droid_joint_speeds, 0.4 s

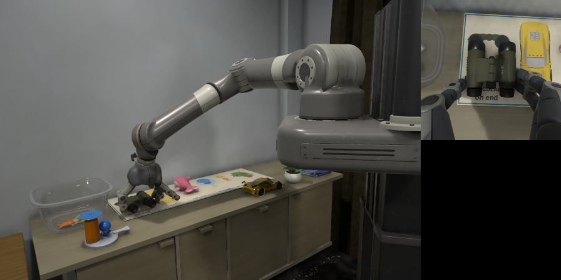R joints 56 85 63 105 82 -76 31, 656 -141 33, 32 -26 -91, -63 -78 0, 102, tips 0 -63 176, 30 63 178, 0 62 178, -30 125 157. Torso joints 865. Base. Camera 118 734 421, 29 -94 -17, -96 -29 -4

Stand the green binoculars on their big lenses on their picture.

[0.00, 0.00, 0.00, 0.00, 0.00, 0.00, 0.00, 0.35, 0.000, -0.017, 0.003, 0.000, -0.002, 0.000, 0.000, -0.003, 0.000, 0.000, -0.015, 0.012, 0.000, 0.000, 0.000, 0.000]
